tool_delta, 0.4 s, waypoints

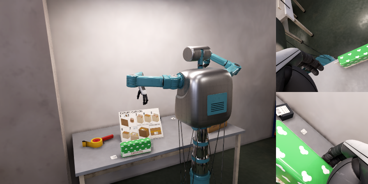R 677 275 1924, 10 94 -33, -28 34 90, 54, tips 15 12 124, 23 80 125, 3 81 125. L 8 424 1616, -21 94 27, -57 -34 75, 83, tips 15 3 124, 21 -96 126, 4 -96 126. Base. Camera 1607, -1 21 98, 100 5 0

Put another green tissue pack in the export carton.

R500499499499499500485t502527495i499482497m501488497 L554444555500495513500t500500500i500500500m500500500 B500501500
